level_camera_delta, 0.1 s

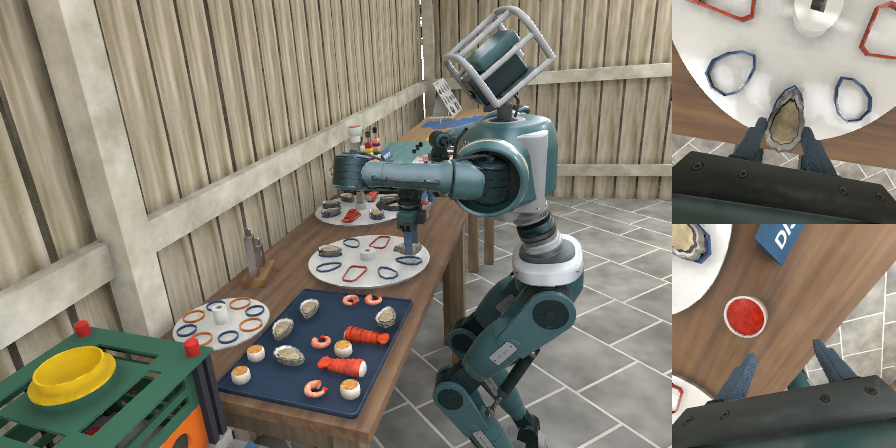R 328 577 1747, -1 100 -1, 91 2 40, 78. L 166 598 1364, 0 100 0, 41 0 91, 48. Base. Camera 1446, -4 35 94, 99 10 0

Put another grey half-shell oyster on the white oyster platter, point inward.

R500500500 L501501501501499500495 B500500500
